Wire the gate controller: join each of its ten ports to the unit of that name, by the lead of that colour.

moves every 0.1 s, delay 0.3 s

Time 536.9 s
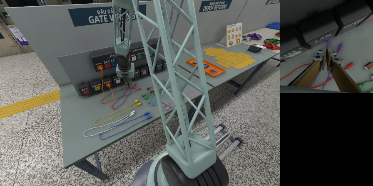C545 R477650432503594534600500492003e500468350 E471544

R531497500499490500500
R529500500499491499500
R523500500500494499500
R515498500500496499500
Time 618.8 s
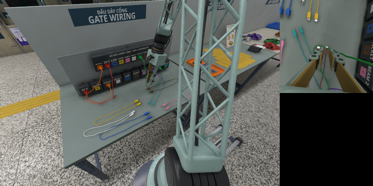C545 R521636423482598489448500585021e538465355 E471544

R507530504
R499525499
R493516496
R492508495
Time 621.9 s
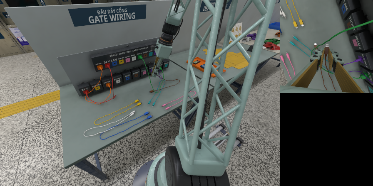C545 R529619429480598501501500600015e543457341 E471544

R497466508500529500500
R495469513500529500500
R494472518500528500500
R491477525500527500500
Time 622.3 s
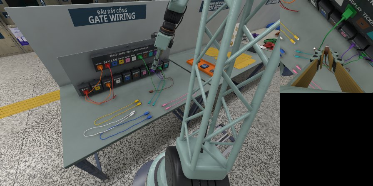C545 R529603431481598509543500590015e542451328 E471544

R487485532500526500500
R485500533500518500500
R484514530501508500500
R486515525
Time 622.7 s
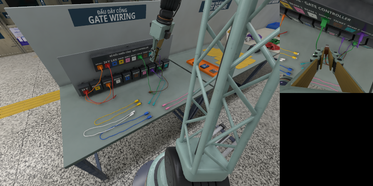C545 R526590439487598516577500564015e539449323 E471544

R490509517502500501500
R496504508
hold
hold
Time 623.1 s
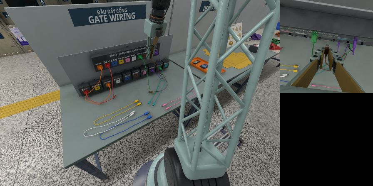C545 R520593451491598516587500549015e535454334 E471544

hold
R500500500
R499500501
R497500503
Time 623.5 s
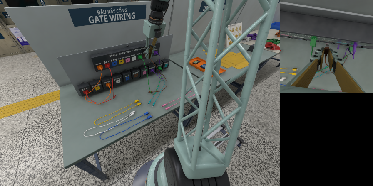C545 R519594453490598518587500549015e535454335 E471544

R496500505
R496500506
R497500506
R496500506
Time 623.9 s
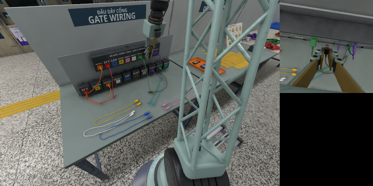C545 R518594454490598518587500550015e535454336 E471544

R496500506
R496500507501500501500
R495500508502500501500
R494500509
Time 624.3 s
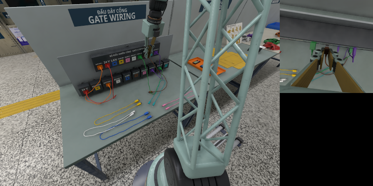C545 R517594457490598518587500550015e534455338 E471544

R493500510503500501500
hold
R495500507
hold
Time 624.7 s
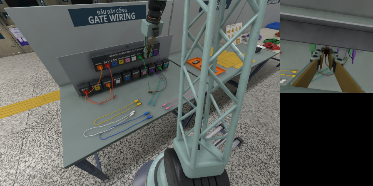C545 R516594458490598518587500549015e533456340 E471544

hold
R497500504
R498500501502500501510
R498500500
hold
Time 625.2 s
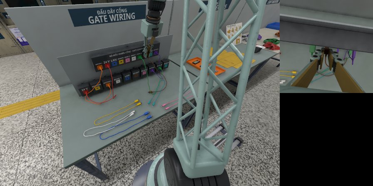C545 R515594459490598518587500549015e533456340 E471544

R499500500
R501499499
R503491495
R505482489500498501500
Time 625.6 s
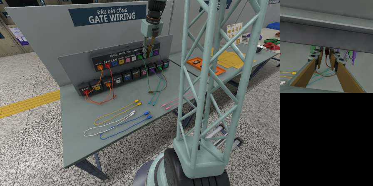C545 R515594458490598519587499549025e534456339 E471544

R508481474500492501500
R511488460501485501500
R512504451501478501500
R512520448500474501500
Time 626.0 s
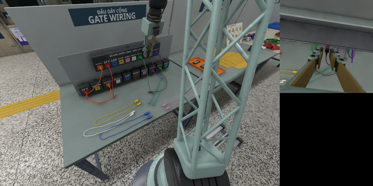C545 R516590456489597519586500550025e535454335 E471544

R511532450499473501500
R510534451499474501500
R508539458499474501500
R507543466499473501500
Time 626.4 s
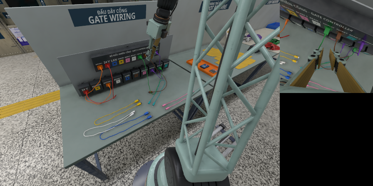C545 R521592436482597518567499574025e539448321 E471544

R506549475498473501500
R503553483498473501500
R501551492498476500500
R501543497499481500500
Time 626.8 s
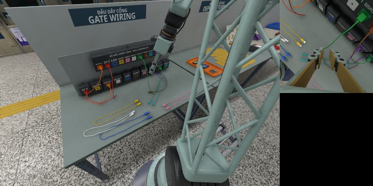C545 R525608418474596511533498594025e543448321 E471544

R500532499500486500500
R500522500500490500500
R500511500
hold
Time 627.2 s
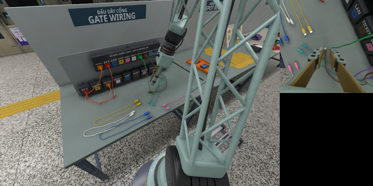C545 R525630413471596499498500600025e545457340 E471544

R500499499
hold
R499500500
R492501499
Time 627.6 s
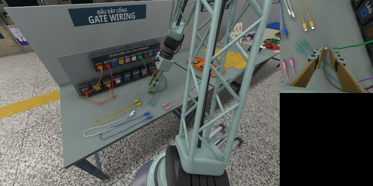C545 R526636413471596496489500599025e546460347 E471544

R482503497
R477511496
R479520496
R489526498
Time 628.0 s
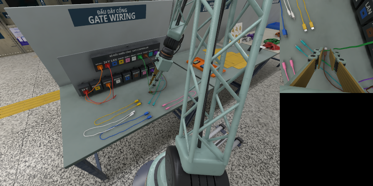C545 R524636413471596497489500599025e545460346 E471544

R499527500
R509520501
R514512501
R520505501
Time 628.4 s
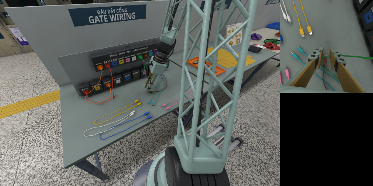C545 R516644412472596496489501599025e540463352 E471544

R523504502
R519504500
R512507499
R506508499
